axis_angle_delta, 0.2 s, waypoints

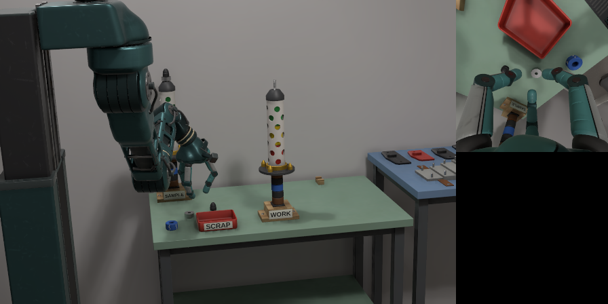R 247 489 89, 2 7 -100, -99 -10 -3, 42, tips 0 -29 153, 25 14 152, -25 14 152. Base. Camera 130 -1428 721, 11 96 -26, 99 -12 -4

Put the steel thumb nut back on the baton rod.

position: -2.1 1.3 -2.6; rotation: -0.86 0.33 -0.38 3.8; gripper: 4.2; thumb: 0.0 0.0 0.0; index: 0.0 0.1 0.0; middle: 0.0 0.0 0.0
base: 0.0 0.0 0.0
